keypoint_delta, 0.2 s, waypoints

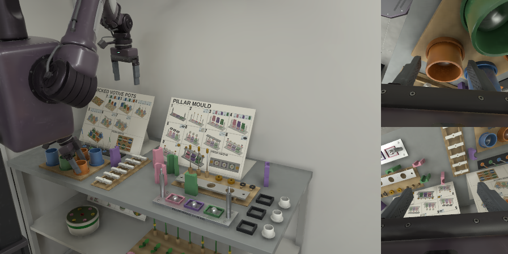R -255 308 1297, 0 100 0, -75 0 67, 110. L -491 688 1317, 36 93 0, 0 0 100, 78. Base. Camera 729, -1 37 93, 100 3 0

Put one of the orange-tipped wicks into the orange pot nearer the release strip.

R500500500 L500490499 B500500500
